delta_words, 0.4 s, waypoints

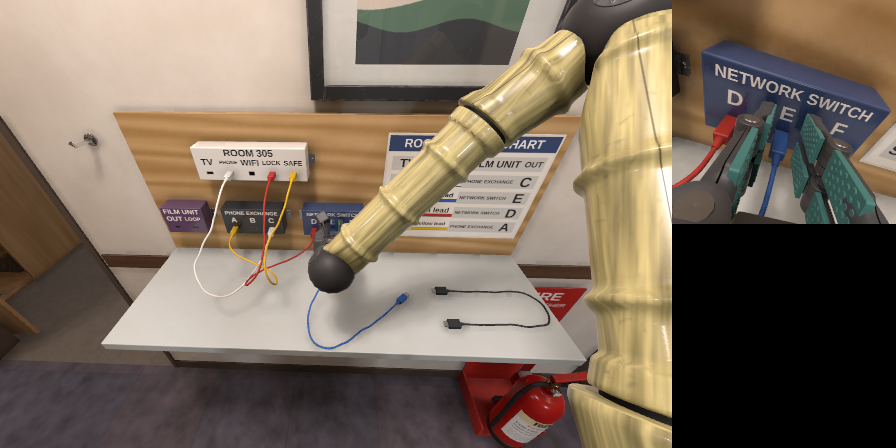R -8 429 559, 0 34 94, 100 1 0, 27. Head -7 36. Camera 573, 0 59 81, 100 0 0

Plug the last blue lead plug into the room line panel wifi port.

R right 5 up 18 near 14 tipnear 2 cw 2
